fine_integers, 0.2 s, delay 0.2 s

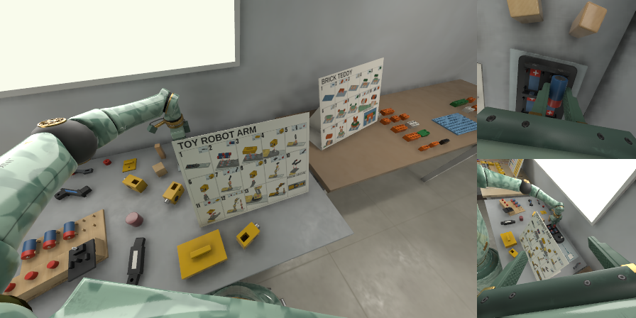R 480 -233 557, 22 82 -53, 91 3 42, 110. L 632 303 53, 0 0 -100, 90 44 0, 25. Base. Head 7 51. Camera 177 9 563, 62 7 -78, 11 -99 0
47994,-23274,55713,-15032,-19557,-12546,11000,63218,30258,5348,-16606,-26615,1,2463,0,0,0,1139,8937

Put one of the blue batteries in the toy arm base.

47967,-23256,55721,-15029,-19559,-12547,11000,63199,30237,3653,-16610,-26617,-5,0,0,-1,1,1143,8921
